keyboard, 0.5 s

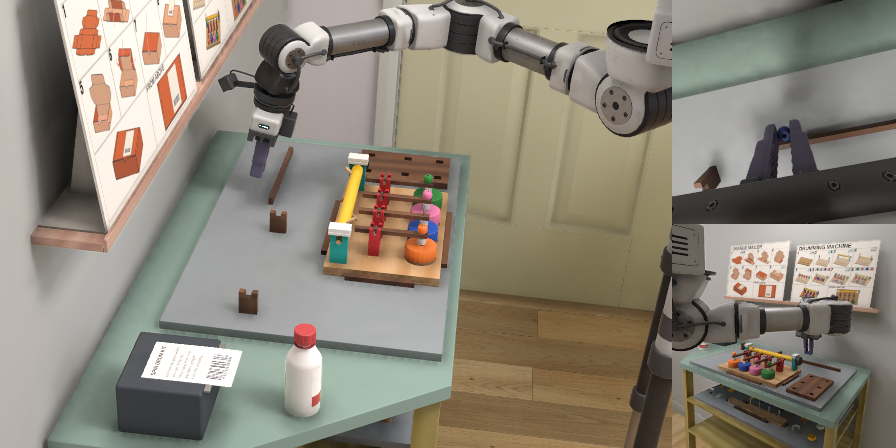R -96 887 1719, -18 98 2, 13 0 99, 14. Base. Camera 953, 2 50 87, 100 -4 0

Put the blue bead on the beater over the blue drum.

> d92 r26 s55 x4
